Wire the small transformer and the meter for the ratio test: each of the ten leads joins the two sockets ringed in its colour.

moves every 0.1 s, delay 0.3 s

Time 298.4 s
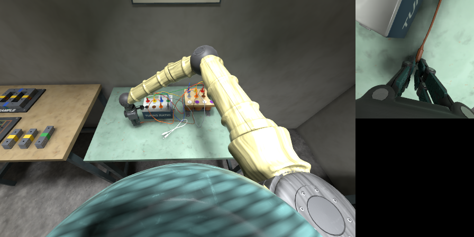C553 R423694388499600501526501403010e525572381 E484553

R498507484500496500500
R499512489500497500510
R500509495500498500508
hold
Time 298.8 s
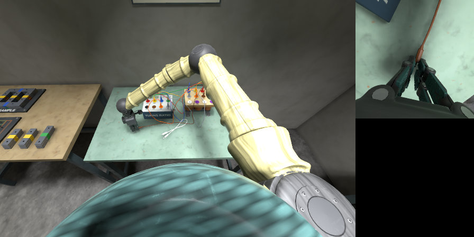C553 R422695377500600500534500406010e523571381 E484553

hold
hold
hold
hold
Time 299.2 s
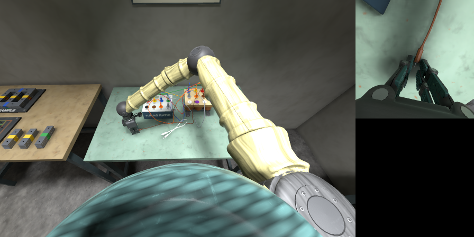C553 R422698375500600501537501407019e522573381 E484553

R500493500
R501485500500500500511
R507480503
R517478507500500500523
R531477514
R540478517499500500505
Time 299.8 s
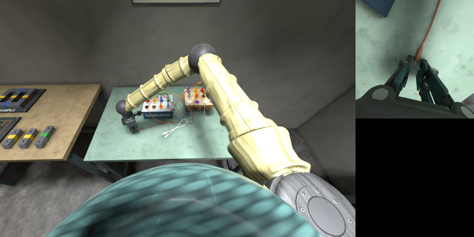C553 R422694376500600501537501407026e523570381 E484553

R531490513
R515502506
R503511500
R499512500
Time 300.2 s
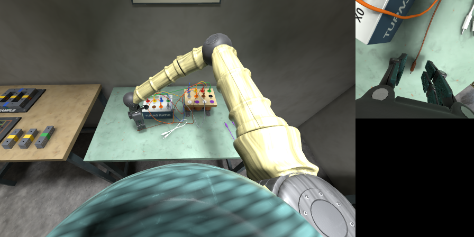C553 R436684382499600500536501407046e535562383 E484553

R500507500
hold
hold
hold
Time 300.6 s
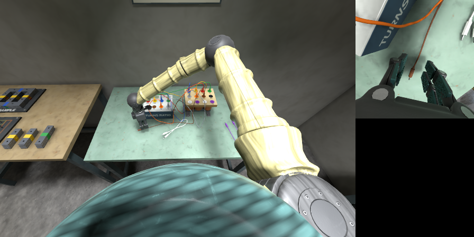C553 R438688382500600500536500407046e539564383 E484553

hold
hold
R501506499500502500470
R501511498500504500500
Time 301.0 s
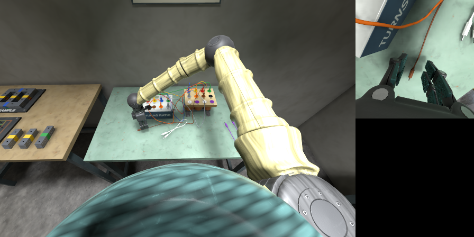C553 R438688382500600500537500407046e539564383 E484553

R501515498500504500500
R500514499
R500513499
R500511499
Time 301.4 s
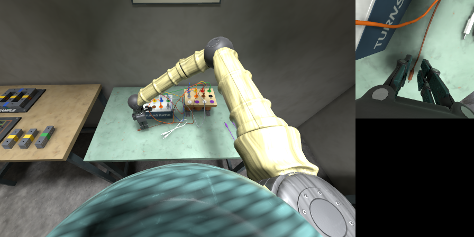C553 R438692382500600500533500406016e538565383 E484553

R500509500
R500507500
R500504500
R500503499500500500492
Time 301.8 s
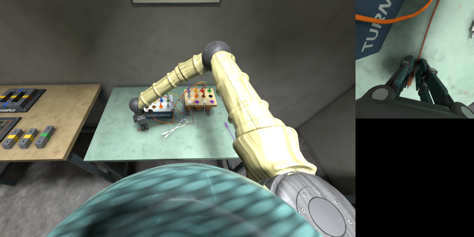C553 R438697381500600500532500405016e537569383 E484553

R501503499500500500492
R500503500500500500486
hold
hold
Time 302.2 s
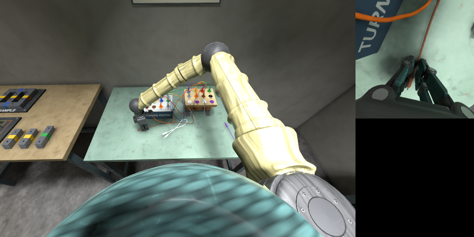C552 R438698382500600500532500405008e536570383 E484553

hold
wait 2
R501495500
R501486500501499500500
R502472501504491501500
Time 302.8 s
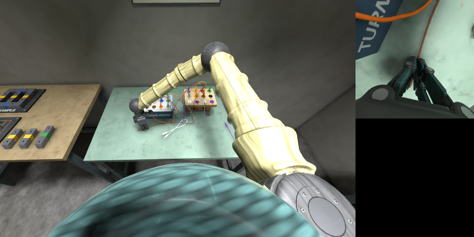C552 R438698382500600500532500405006e536570383 E484553

R505463501508481502500e513470499
R507461502513468503500
R507466503516459504500
R507468505518456505500
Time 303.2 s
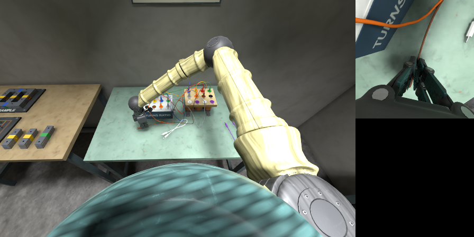C553 R439690382499600504541505409006e538565383 E484553

R508470505518456506500
R510470508519457508500
R512472510521459510500
R513474512522463511500
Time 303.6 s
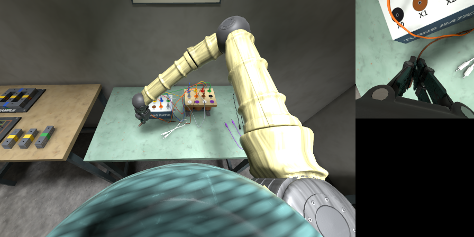C553 R443673384480594526587529461006e550546381 E484553

R515476515523468512500
R515478518525475512500
R515481519527483512500
R514484521530494511500
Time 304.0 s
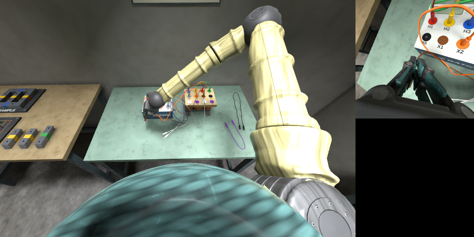C553 R448661389449579535586545525006e573543378 E484553

R513485521533504510500
R509488519533512507500
R505492515530519503500
R500495512527523500500
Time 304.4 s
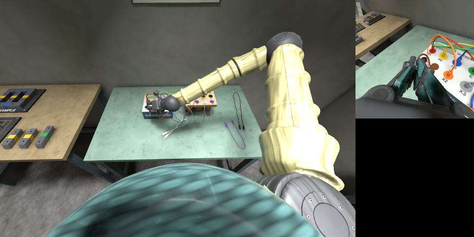C553 R454654396434555552575540553006e593559375 E484553

R499498510526526497500
R498502508524528494500
R497506506522530491500
R497514504516523493500
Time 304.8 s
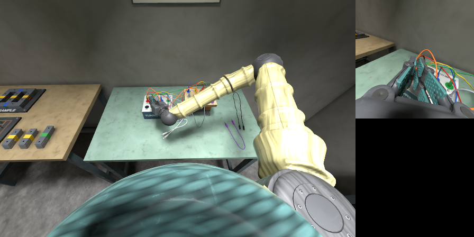C553 R456650403456520587589516542006e584582378 E484553

R497523501508513497500
R499523500
R500518500
R499511504500500500500
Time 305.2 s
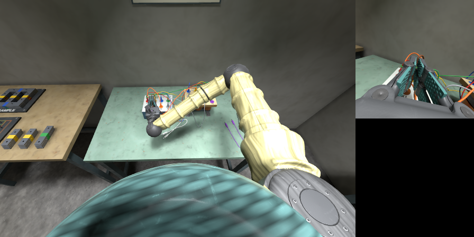C553 R455654405484501599599500516006e565592381 E484553

R497504510
R498500514
R500499516
R500497511
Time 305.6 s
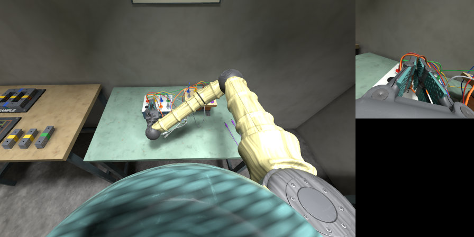C553 R454661407487500599599500513006e560598381 E484553

R499495505
R499496501
hold
hold
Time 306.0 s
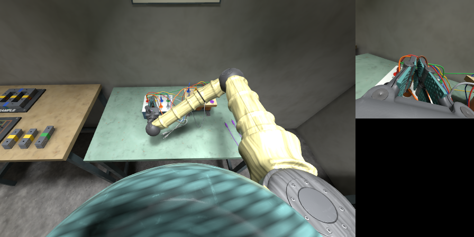C553 R454660412487500599599500513006e561597381 E484553

hold
hold
R504501503500501499500
R507503506
R506504506
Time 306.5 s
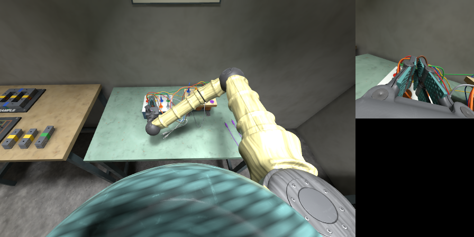C553 R454660412487500599599500513006e561596381 E484553

R503505503
R500504500
R498503498
R496501495
